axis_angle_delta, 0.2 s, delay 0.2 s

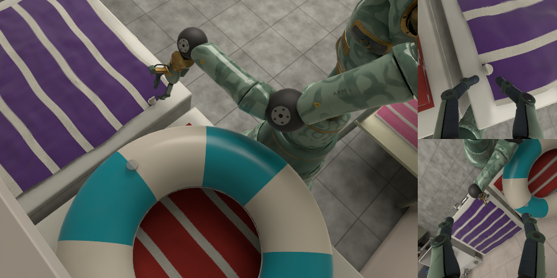R 407 71 450, 0 0 -100, 0 100 0, 83, tips 0 -50 96, 0 49 97. L 495 49 47, 46 20 -87, 40 -92 0, 20, tips 0 16 97, 0 -15 97. Camera 422 470 724, -8 -40 -91, -100 -2 10

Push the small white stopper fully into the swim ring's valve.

right position: 0.0 0.0 0.0; rotation: 0.54 -0.84 -0.05 0.1
left position: 1.4 0.6 -2.7; gripper: 2.0; thumb: 0.0 0.0 0.0; index: 0.0 0.0 0.0
